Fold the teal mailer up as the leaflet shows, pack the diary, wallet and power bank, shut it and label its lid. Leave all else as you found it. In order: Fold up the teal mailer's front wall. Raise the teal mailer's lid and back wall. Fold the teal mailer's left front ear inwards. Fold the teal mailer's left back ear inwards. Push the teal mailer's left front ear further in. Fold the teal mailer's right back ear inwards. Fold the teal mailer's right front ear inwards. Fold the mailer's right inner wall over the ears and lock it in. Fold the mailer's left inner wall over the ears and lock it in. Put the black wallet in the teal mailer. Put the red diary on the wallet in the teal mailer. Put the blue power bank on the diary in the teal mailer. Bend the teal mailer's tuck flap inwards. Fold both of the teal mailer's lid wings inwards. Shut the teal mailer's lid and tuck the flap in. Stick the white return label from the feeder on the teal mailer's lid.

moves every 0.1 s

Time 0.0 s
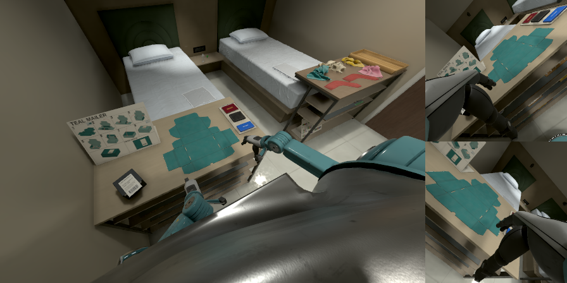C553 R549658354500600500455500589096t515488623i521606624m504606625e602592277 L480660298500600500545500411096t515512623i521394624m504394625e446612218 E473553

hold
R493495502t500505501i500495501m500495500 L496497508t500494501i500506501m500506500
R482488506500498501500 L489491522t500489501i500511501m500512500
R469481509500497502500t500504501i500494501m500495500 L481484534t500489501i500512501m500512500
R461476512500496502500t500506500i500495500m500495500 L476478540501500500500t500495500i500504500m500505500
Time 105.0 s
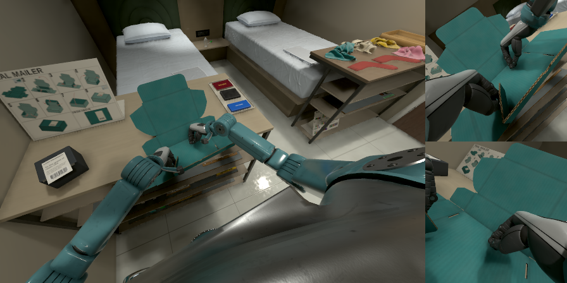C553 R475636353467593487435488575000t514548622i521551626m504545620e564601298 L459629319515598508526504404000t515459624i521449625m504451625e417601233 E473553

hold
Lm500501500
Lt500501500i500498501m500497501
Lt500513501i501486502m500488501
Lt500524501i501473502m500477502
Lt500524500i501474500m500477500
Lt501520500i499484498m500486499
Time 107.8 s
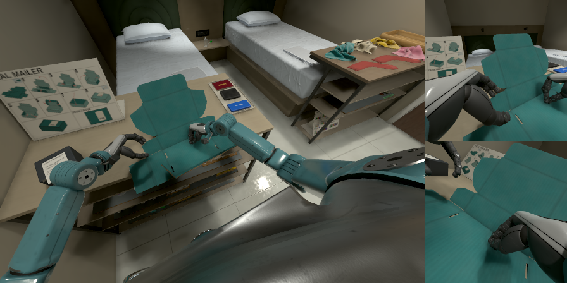C553 R475636353467593487435488575000t514548622i521551626m504545620e564601298 L429615331556574538542514411050t515486624i521421625m504421625e406599220 E473553

L461505515511490488500
L461506515511490488500
L461507516511490487500
L461509518511490487500
L465516523509491490500
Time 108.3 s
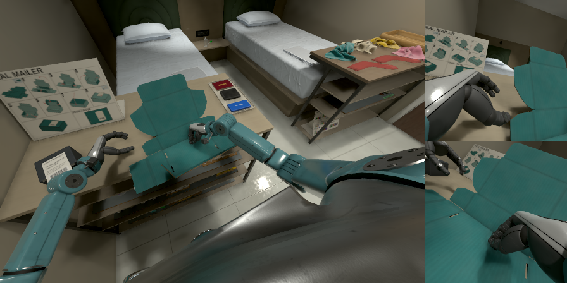C553 R475636353467593487435488575000t514548622i521551626m504545620e564601298 L409617340561550561561519423050t515486624i521421625m504421625e403598220 E473553

L472523529506493494500e515500533
L483528533503496497500
L498532535501498498500
L512528532
L528519523500500500500
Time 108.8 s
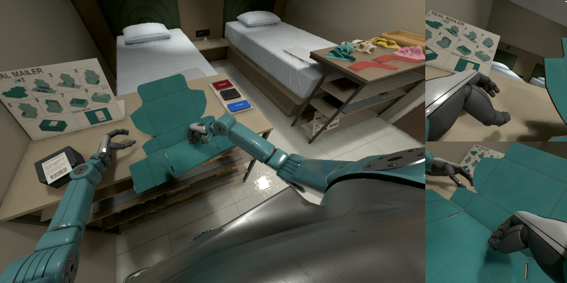C553 R475636353467594487435488575000t514548622i521551626m504545620e564601298 L402629354560542568568519429050t515486624i521421625m504421625e416596242 E473553

L531508511499501499500e512503504
L525498495498501497500e494509481
L520492485497503494500e482508470
L521489481496504491500e477504471
L524490485495506489500
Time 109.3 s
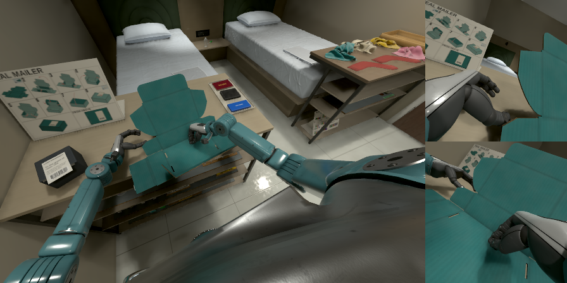C553 R475636353467593487435488575000t514548622i521551626m504545620e564601298 L417628353565540565566512426050t515486624i521421625m504421625e413598235 E473553

L527492492493508488500
L529495500492510488500
L529497507492510488500
L527499512493510489500
L523501514494509491500
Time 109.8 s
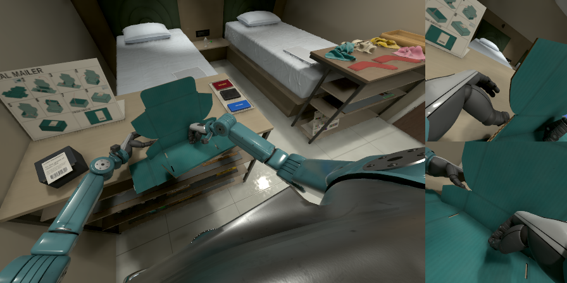C553 R475636353467594487435488575000t514548622i521551626m504545620e564601298 L431625352580533550555491417049t514485624i521421625m504421625e411596238 E473553

L516502511496506494500e505491520
L508502506t501502500e500494510
L503502502499501500500e500498503
Lt501504500
hold
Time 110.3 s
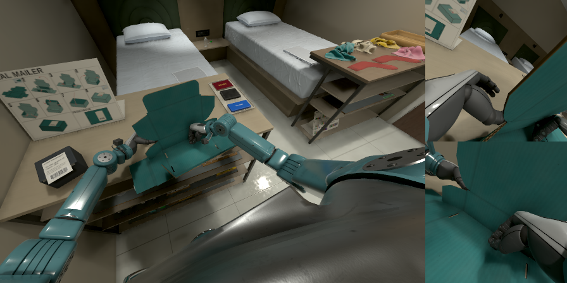C553 R475636353467593487435488575000t514548622i521551626m504545620e564601298 L436625355586529541547483413047t514483624i521421625m504421625e413593244 E473553

Lt501500500i500502500m500502500
L503502502498499499500t501496500i500505500m500505500
L504503504497500498500m500505500
L504504505497500498500t500497500i500505500m500505500
L504504505497500498500t500497500i500505500m500505500
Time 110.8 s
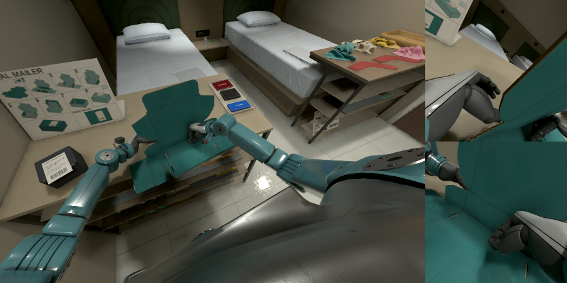C553 R475636353467593487435488575000t514548622i521551626m504545620e564601298 L438626356587528540546479414037t515478624i521426625m504426625e413593245 E473553

L503504505497500498500i500505500m500505500
L503504505497500498500t500497500i500505500m500505500
L503503504497500498500t500497500i500505500m500505500
L503503504496501498500t500497500i500505500m500505500
L503503505496501498500t500497500i500505500m500505500
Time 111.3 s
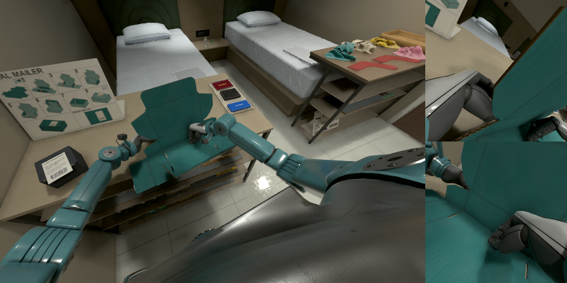C553 R475636353467593487435488575000t514548622i521551626m504545620e564601298 L440627357589527537544472415023t515473624i521435625m504435625e415591249 E473553

L503504505497500498500t500497500i500505500m500505500
L504504505497500498500t500497500i500505500m500505500
L503503505497501498500t500496500i500505500m500505500
Lt500496500i500505500m500505500
L500501502499500499500t500496500i500505500m500505500
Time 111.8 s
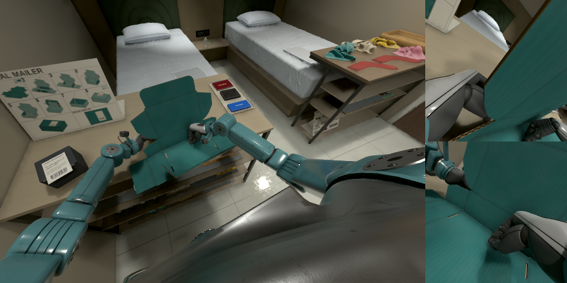C553 R475636353467593487435488575000t514548622i521551626m504545620e564601298 L442628359590526535542467415011t515469624i521442625m504442626e417589253 E473553

L500502501t500496500i500505500m500506500
Lt500496500i500506500m500506500
Lt500496501i500505500
Lt500496500
Lt500495500
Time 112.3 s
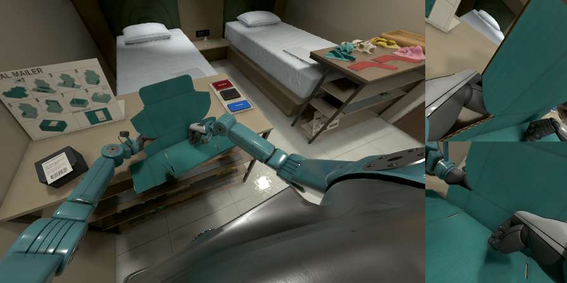C553 R475636353467593487435488575000t514548622i521551626m504545620e564601298 L442628359590525535542467416000t515462625i521449626m504450626e417589253 E473553

Lt500494500
Lt500493498i499505498m500502499
Lt501487495i499509496m500504498
Lt501492497i499506498m500502499
Lt501497499i500503499m500500499
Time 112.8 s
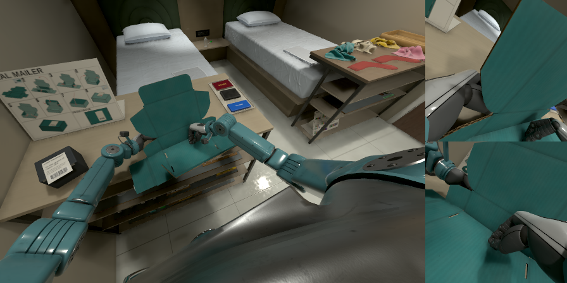C553 R475636353467593487435488575000t514548622i521551626m504545620e564601298 L442628359590525535542467416000t515458624i521449626m504451625e417589253 E473553

Lt501498499
Lt501498499i500503499
Li500501499
hold
L494499501t501499499i500495501m500498501
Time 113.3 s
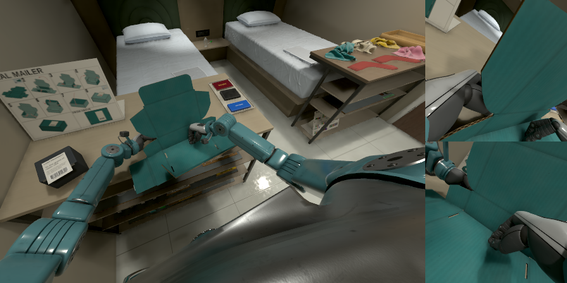C553 R475636353467593487435488575000t514548622i521551626m504545620e564601298 L442628359590525535542467416000t514460624i521452625m504451624e417589253 E473553

L484497502t500510500i501486502m500491501
L476496502t500523501i502473502m500478502
L474496502500499501500t500524500i501473500m500474501
L475498500501497503500i499481498m500482499
L477501497503495506500i499491498m500490499
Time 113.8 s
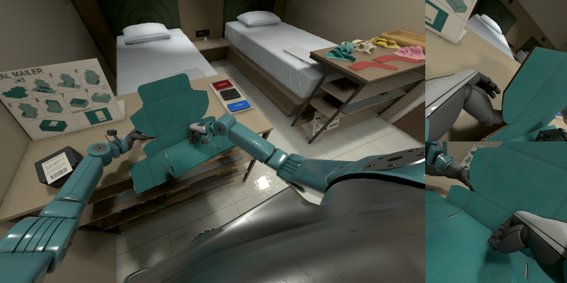C553 R475636353467593487435488575000t514548622i521551626m504545620e564601298 L431626359589527537544468416044t514484624i522424626m504425626e414586253 E473553

L480504494505492509500t501502500i499497499
L485506491507490511500
L488507489508489512500
L489507489508488512500
L490507490508488512500
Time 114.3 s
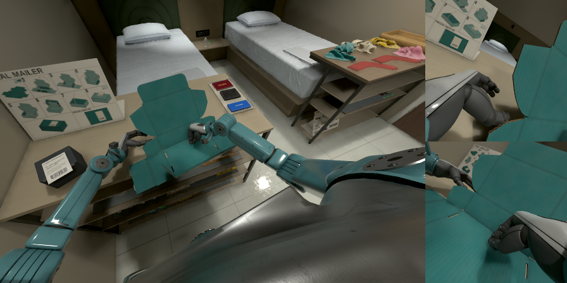C553 R475636353467593487435488575000t514548622i521551626m504545620e564601298 L423629355574538556563489423050t515486624i521421625m504421625e408593240 E473553

L491506490508489512500
L491506490508489512500
L490507490508489512500
L490508491507490511500
L491508493505492509500
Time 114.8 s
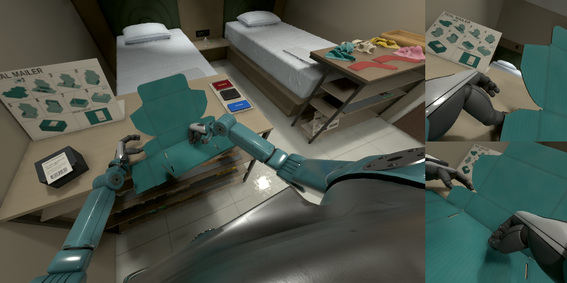C553 R475636353467593487435488575000t514548622i521551626m504545620e564601298 L416632349551542575577516439050t515486624i521421625m504421625e419604229 E473553

L494506496503494506500
hold
hold
hold
hold
L505494493499501497500
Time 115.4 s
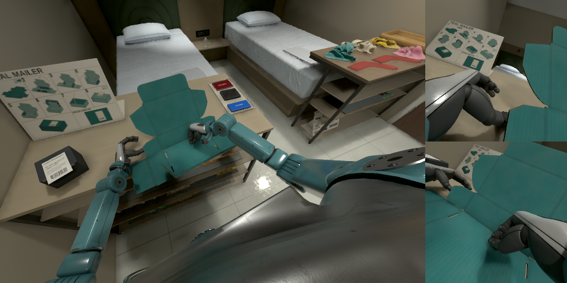C553 R475636353467593487435488575000t514548622i521551626m504545620e564601298 L415633348547542578579520442050t515486624i521421625m504421625e423606228 E473553

L512488484498503494500
L518487482498504491500
L522489486497505489500
L526491494496507488500
L528493502496509488500
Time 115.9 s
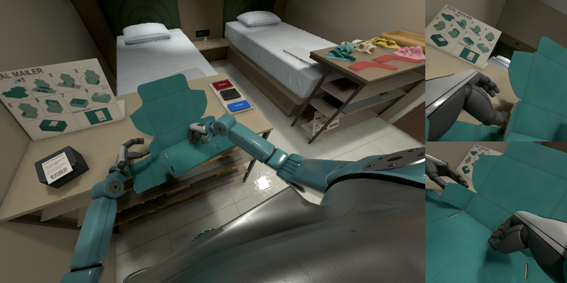C553 R475636353467593487435488575000t514548622i521551626m504545620e564601298 L427626341561537571575502434049t515485624i521421625m504421625e427609220 E473553

L528496510495511488500
L526499515495511488500e480490519
L522501517495509490500e479488522
L516502516496507492500t501501500e482487521
L508501510497505495500
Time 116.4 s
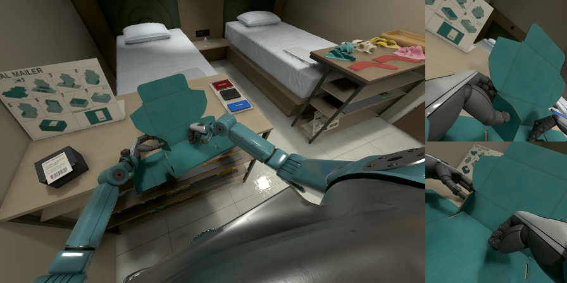C553 R475636353467593487435488575000t514548622i521551626m504545620e564601298 L439625348577529557562484423049t515485624i521421625m504421625e419604229 E473553

L502501504t501501500
Lt501501500
hold
hold
L501502503499500499500t500495500i500505500m500505500
L502503505497500498500
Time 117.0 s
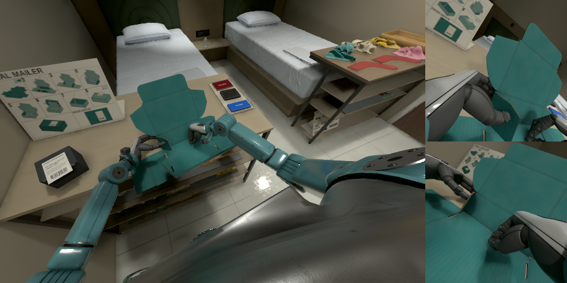C553 R475636353467593487435488575000t514548622i521551626m504545620e564601298 L440625348578529555561482423046t516484624i521423626m504423625e418603230 E473553

L503504506497500497500i500505500m500505500
L503503506497500497500t499496500i500499500m500505500
L503503506496500497500t499496500i500499500m500505500
L503504506496501497500t500496500m500505500
L503504506497501497500t500501500m500505500
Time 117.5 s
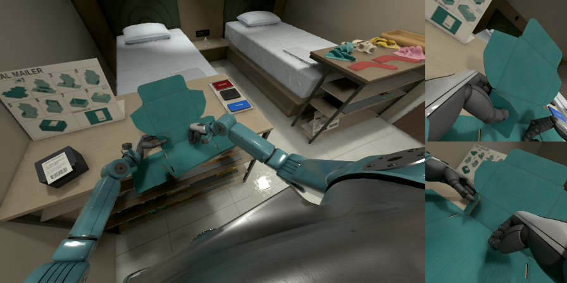C553 R475636353467593487435488575000t514548622i521551626m504545620e564601298 L442627350580528553559474424036t515479624i521424626m504431625e419602234 E473553

L503504505497500497500m500505500
L503503505497500497500m500505500
L503503506497500497500m500505500
L503504506496501497500m500505500
L503504505496501497500m500505500
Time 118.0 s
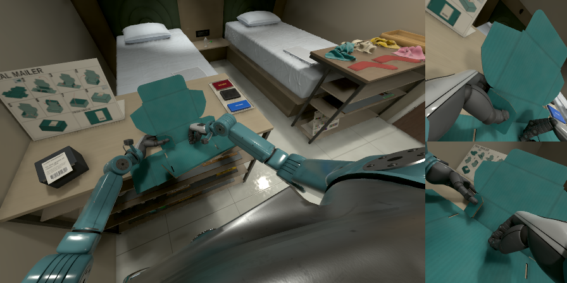C553 R475636353467593487435488575000t514548622i521551626m504545620e564601298 L444628353582526550557466425035t515482624i521424626m504439625e420601237 E473553

L502502504498500498500t500493499i500505499m500501499
Lt501481496i500512498m500503498
Lt503471492i499518496m500507496
Lt503475492i499515496m501509496
Lt501483494i500514496m501515494
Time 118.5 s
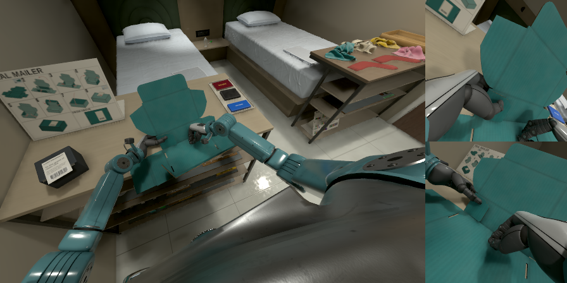C553 R475636353467593487435488575000t514548622i521551626m504545620e564601298 L444628353582526550557465425003t517459619i520440622m504443623e421600238 E473553

Lt500489497m501514495
Li500511497m500514495
Lt500486495i499511496m500515494
Lt500484494i499512496m500516493
Lt500483493i499512495m502516492
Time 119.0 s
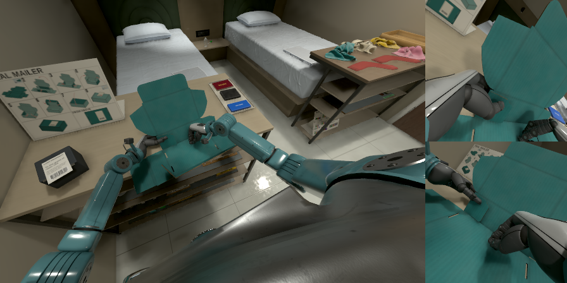C553 R475636353467593487435488575000t514548622i521551626m504545620e564601298 L444628353582526551557465425002t517462621i521444623m507446625e420600238 E473553

Lt500482493m500516492
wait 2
Lt501490497i500506498m503509496
Lt501500500i501500500m501500500
Lt500501500i500499500m500499500
Lt500501500i500499500m500499500
Lt500502500i500498500m500498499
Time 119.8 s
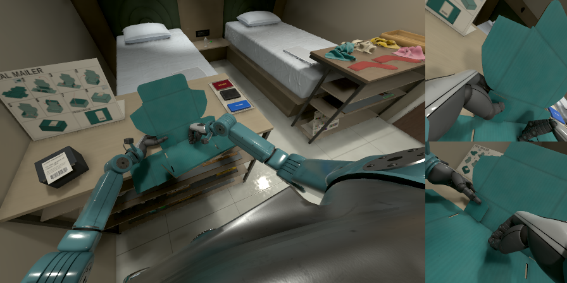C553 R475636353467593487435488575000t514548622i521551626m504545620e564601298 L444628353582526551557465425005t516463622i520442623m501445626e420600238 E473553

Lt500503500i500498500m500498499
Lt499511501i500489501m500491499
Lt499520502i500482502m501479500
Lt499528501i501479502m501478500
Lt500527500i501484501m502484501
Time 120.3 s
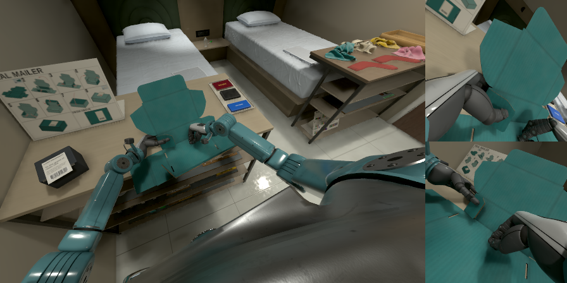C553 R475636353467593487435488575000t514548622i521551626m504545620e564601298 L444628353582526550557465425045t515484624i520423625m502425625e421600238 E473553

Lt500516499i501493500m502492500
Lt500500501i500499500
Lt500493501
Lt500492501i500501500
L498501500t500494500
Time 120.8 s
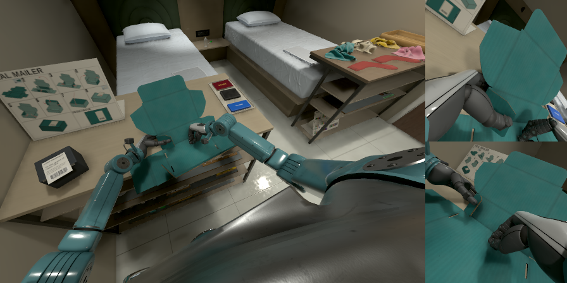C553 R475636353467593487435488575000t514548622i521551626m504545620e564601298 L444628353582526550557465425062t515494624i521417626m504417625e421600238 E473553

L496500497t500496500
L494500495
L493499495t500499500
L489498494t500501500
L483496492
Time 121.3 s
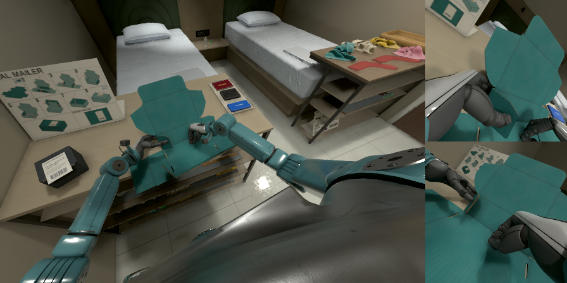C553 R475636353467593487435488575000t514548622i521551626m504545620e564601298 L441627350582526550557465425058t515490625i521417626m504417625e418601235 E473553

L479494490
L477494489
L478495489t500499500
L479495490
L484496493
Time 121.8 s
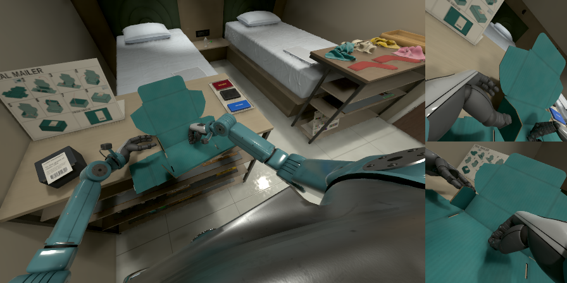C553 R475636353467593487435488575000t514548622i521551626m504545620e564601298 L430624344582526551557465425058t515490625i521417626m504417625e411600229 E473553

L491498497
hold
hold
hold
L502500496500502505500
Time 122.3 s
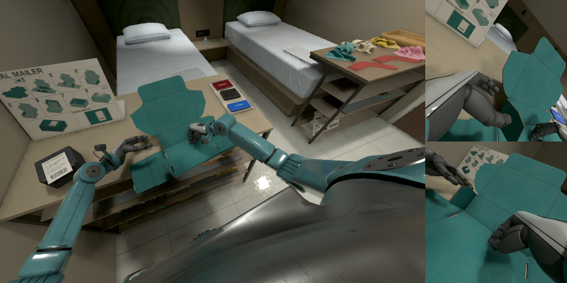C553 R475636353467593487435488575000t514548622i521551626m504545620e564601298 L428623343582526550557466425058t515490625i521417626m504417625e410600228 E473553

L504498490501504511500
L506496485501506515500
L507496483501507517500
L507495482502507518500
L507495482501508518500
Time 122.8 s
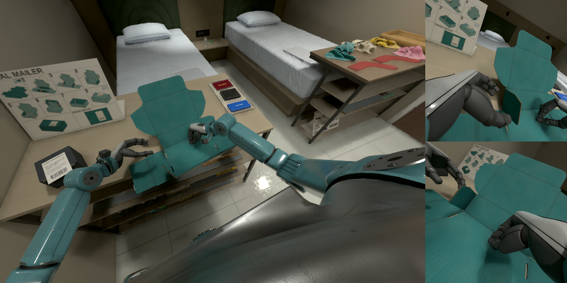C553 R475636353467593487435488575000t514548622i521551626m504545620e564601298 L431621334576549543556484418058t515490625i521417626m504417625e406600222 E473553

L507495483501508518500
L507495484502508518500
L507496483502507518500
L508496483501507518500
L508496483501508518500
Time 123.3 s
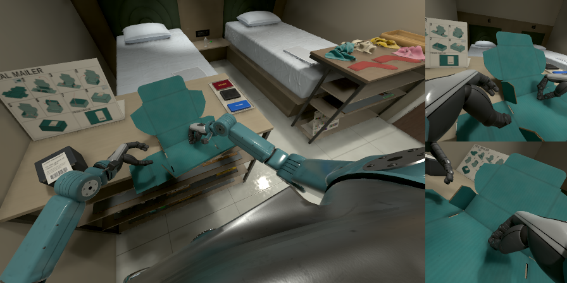C553 R475636353467593487435488575000t514548622i521551626m504545620e564601298 L435619325563569536547502412058t515490625i521417626m504417625e403598215 E473553

L507496483501508518500
L508496483501508518500
L508496483501507518500
L508497483502507518500
L508497483502508518500
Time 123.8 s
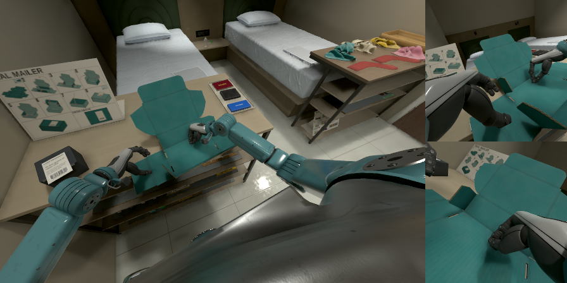C553 R475636353467593487435488575000t514548622i521551626m504545620e564601298 L438617314539587531530520407058t515490625i521417626m504417625e400597211 E473553

L509496483501508518500
L509496482501507518500
L508497481501507519500e495496496
L508500482501507518500
L508510486501506514500
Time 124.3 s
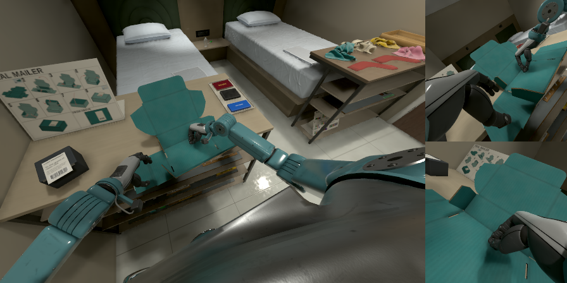C553 R475636353467593487435488575000t514548622i521551626m504545620e564601298 L442616304512595530509529405058t515490625i521417626m504417625e398596208 E473553

L507522491500505510500
L504530497500503506500
L502534502
L502534503
L502529503
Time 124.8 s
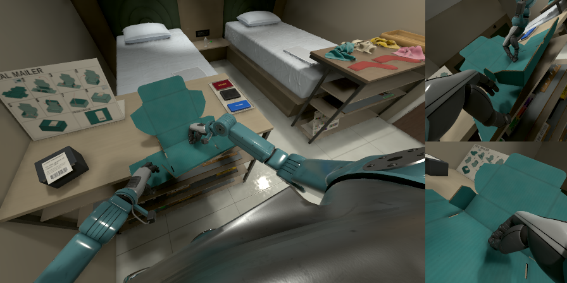C553 R475636353467593487435488575000t514548622i521551626m504545620e564601298 L444632303506595530503530405058t515490625i521417626m504417625e402599204 E473553

L501518503500500500500
hold
hold
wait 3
L498500502
hold
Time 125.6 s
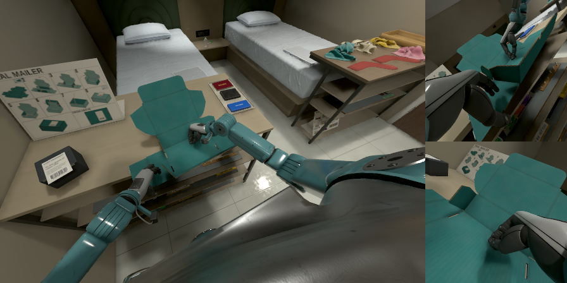C553 R475636353467593487435488575000t514548622i521551626m504545620e564601298 L444634303506595530503530405058t515490625i521417626m504417625e404600203 E473553

L499500501
hold
hold
hold
L502502508496500498500
L506503514492499495500
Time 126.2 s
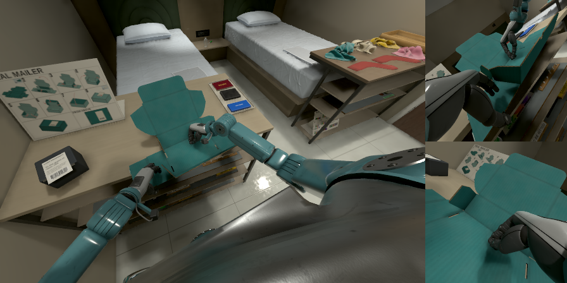C553 R475636353467593487435488575000t514548622i521551626m504545620e564601298 L444635304507596528504528404058t515490625i521417626m504417625e404600205 E473553

L511501516491495494500e508505527
L514499515493491494500
L517498514495487494500
L518497513497485495500
L519497510499484497500
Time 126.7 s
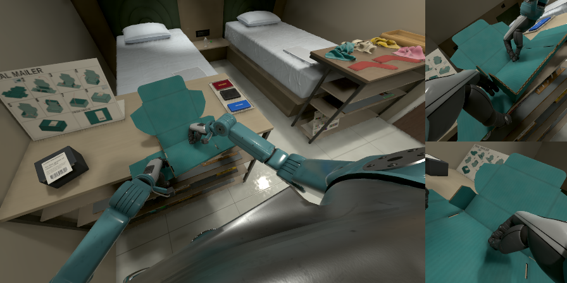C553 R475636353467593487435488575000t514548622i521551626m504545620e564601298 L453633312513597520526516405058t515490625i521417626m504417625e414605216 E473553

L518497508501484498500
L516497505501486499500
L511498504501490500500
L506499503501495500500
hold
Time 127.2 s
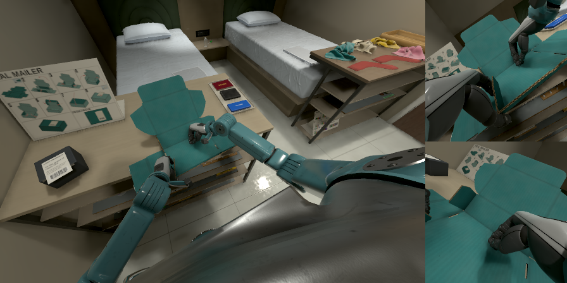C553 R475636353467593487435488575000t514548622i521551626m504545620e564601298 L459632314511597523543517411058t515490624i521417626m504417625e428609220 E473553

hold
L501501500503499502500t501502500i500497500m500497500
L502501498507499504500
L503501495510499505500t501503500i500497499
L503501494511498507500i501498499e502502484
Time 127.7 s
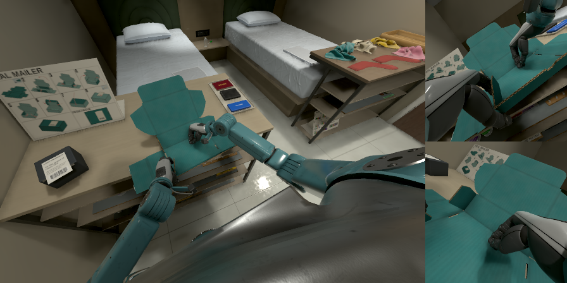C553 R475636353467593487435488575000t514548622i521551626m504545620e564601298 L460632313506594532543527414062t515492624i521414625m504415625e429610216 E473553

L504501494512498507500t500501500e503502484
L504501495512498507500e504502485
L503502495509498505500t500499500i500501501
L502501497507499504500
L501501499
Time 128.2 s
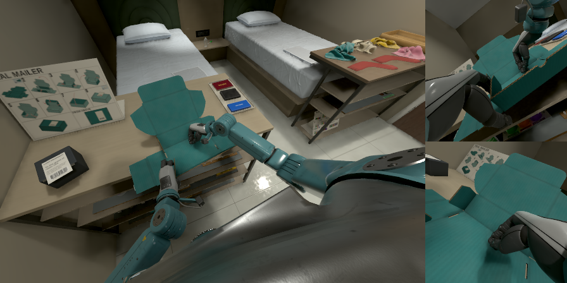C553 R475636353467593487435488575000t514548622i521551626m504545620e564601298 L461632310494586550542548423063t515492624i521413626m504414625e431611209 E473553

Li500502500
hold
hold
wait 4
L502501501t500495500i500505500m500505500
L504501502499499499500
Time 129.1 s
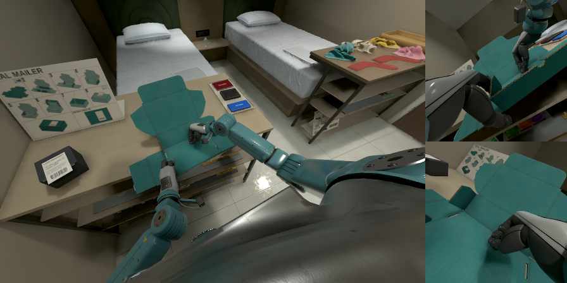C553 R475636353467593487435488575000t514548622i521551626m504545620e564601298 L462632310494586550542548423060t515491625i521415625m504415625e431611209 E473553

L505500502498499499500i500505500m500505500
L505499503498499499500t500496500i500505500m500505500
L505499503498500499500t500496500i500505500m500505500
L505500503498500499500t500496500i500499500m500505500
L505500503498499499500t500496500i500498500m500505500
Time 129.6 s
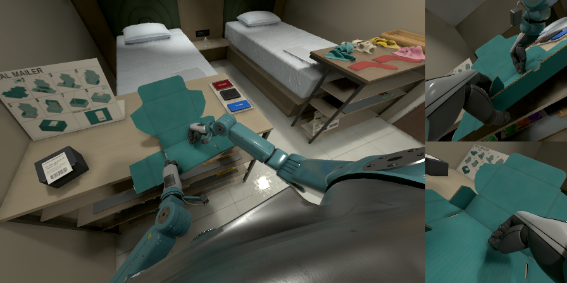C553 R475636353467593487435488575000t514548622i521551626m504545620e564601298 L464631311495588547543545422047t516485625i521421625m504423625e434611210 E473553

L505499503t500496500m500505500
L505499502499499499500t500496500m500505500
L505500502498500499500t499496500m500505500
L505500503498500499500t499496500m500505500
L505499503498499499500t500496500m500505500
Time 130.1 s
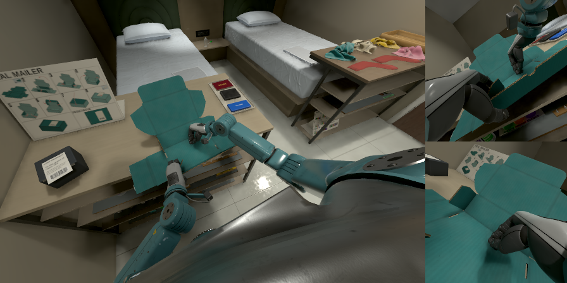C553 R475636353467593487435488575000t514548622i521551626m504545620e564601298 L468631312496589545545542421038t515478625i521418625m504432625e437612212 E473553

L505499503t500496500m500505500
L505500503499499499500t500496500m500499500
L505500503498500499500t500495500m500499500
L505500502498500499500t500495500
Lt500495500
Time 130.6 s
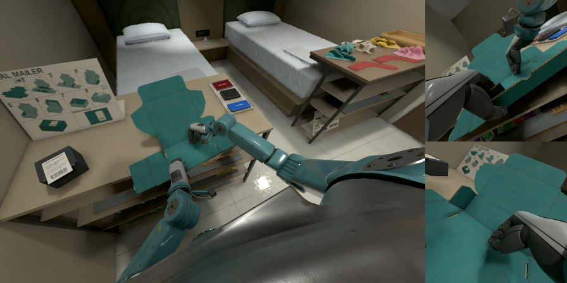C553 R475636353467593487435488575000t514548622i521551626m504545620e564601298 L470630312497591542547539421031t515472625i521418625m504432626e441612214 E473553

L501500501t500496500
L499500502498500499500t500496500
L498500504496500498500t500496500
L497500505495501497500t500496500
L497500505495501497500t500500499
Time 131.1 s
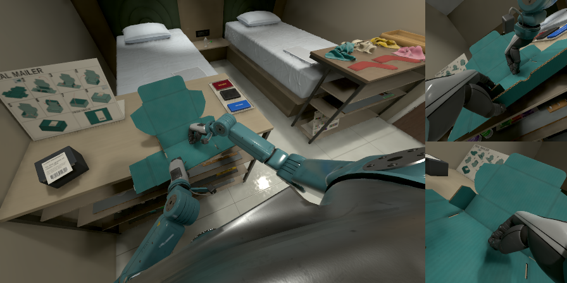C553 R475636353467593487435488575000t514548622i521551626m504545620e564601298 L470630313499593538547534419026t515466625i521418625m504432626e441612216 E473553

L497500504495501498500t500496498i500504500m500503499
L498500504494501498500t500494498i500505500m500504499
L498500504494501497500
L497500504495501497500
L497500504495501497500i500502500m500503499
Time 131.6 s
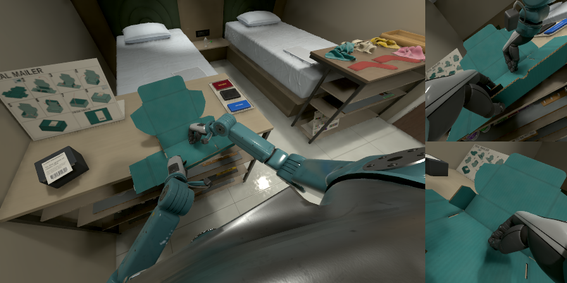C553 R475636353467593487435488575000t514548622i521551626m504545620e564601298 L470630314504596529547524415020t515464624i521423626m504434625e441611220 E473553

L497500505495501498500t500496499
L497500505495501498500t500495499m501503499e497498510
L497500505495501497500e497498510
L497500504495501497500t500494498i500501499m500503499e498498509
L498500504495501497500t500494498i500502499m500504499
